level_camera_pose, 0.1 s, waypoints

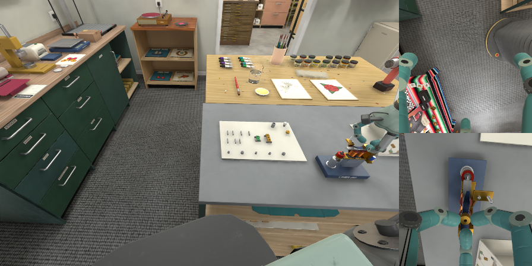R 553 425 366, -1 100 1, 47 0 88, 17, tips 0 -16 133, 14 8 133, -14 9 132. L -519 167 78, 0 100 0, 95 0 31, 142, tips 0 82 147, 71 -41 147, -71 -41 147. Base. Head -18 45. Camera 565, 0 71 70, 100 0 0
R638606342499600501547500588017t500500500i500500500m500500500 L370542270500600500595500531142t500500500i500500500m500500500 B500500500 E500500

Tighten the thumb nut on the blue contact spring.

R638606341500600500465500594017i500499500 L370542269500600500595500531142 E505498
